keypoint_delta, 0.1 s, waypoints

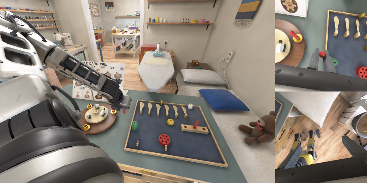R 405 84 -166, 0 100 0, 64 0 -77, 110. L -75 397 437, 15 87 48, 96 0 -29, 13. Base. Head 50 34. Camera 538, 0 56 83, 100 0 0

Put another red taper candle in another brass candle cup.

R500500499 L448496510486500504510500496 B500500500 E497500
